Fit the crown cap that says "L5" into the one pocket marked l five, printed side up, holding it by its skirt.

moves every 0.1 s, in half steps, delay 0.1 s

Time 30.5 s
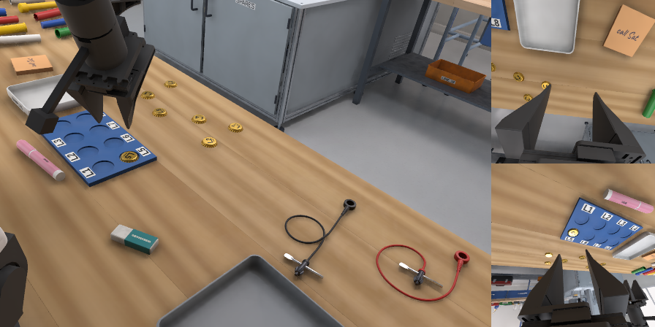C536 R460583381506590543402497519043 L423584473499600498439501580075

hold
hold
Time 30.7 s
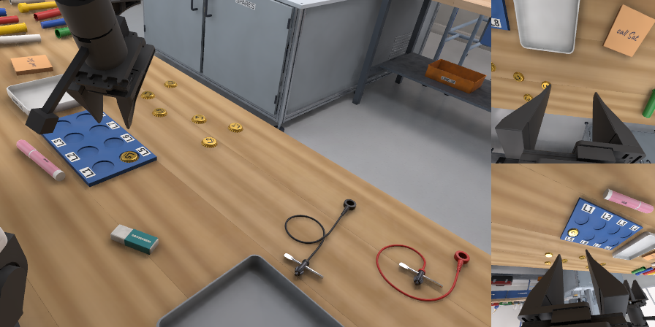C536 R460583381506590543402497519043 L423584473499600498439501580075

hold
hold
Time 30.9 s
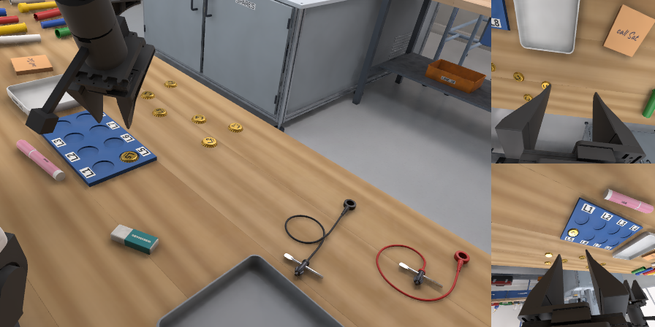C536 R460583381506590543402497519043 L423584473499600498439501580075

hold
hold
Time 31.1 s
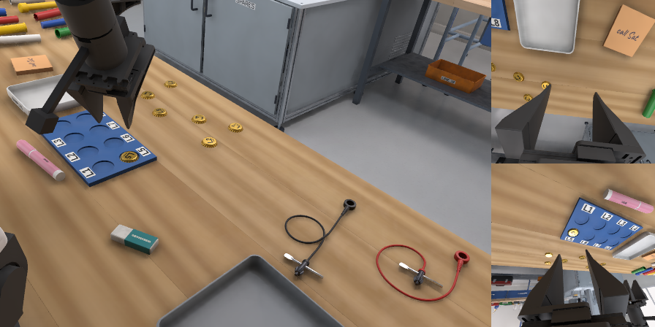C536 R460583381506590543402497519043 L423584473499600498439501580075

done
